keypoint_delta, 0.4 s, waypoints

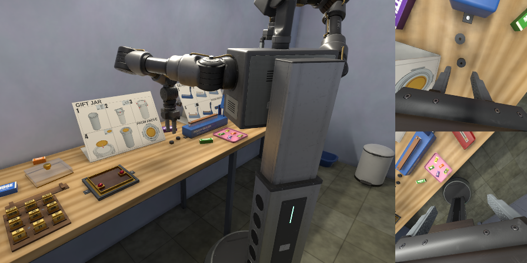R 380 87 1208, 0 100 0, 97 0 24, 110. L -145 480 1150, 1 100 0, 70 0 -71, 44. Base. Camera 563, 0 39 92, 100 -1 0

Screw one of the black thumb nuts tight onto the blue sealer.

R500500500 L502528500498501500498501500 B500500501
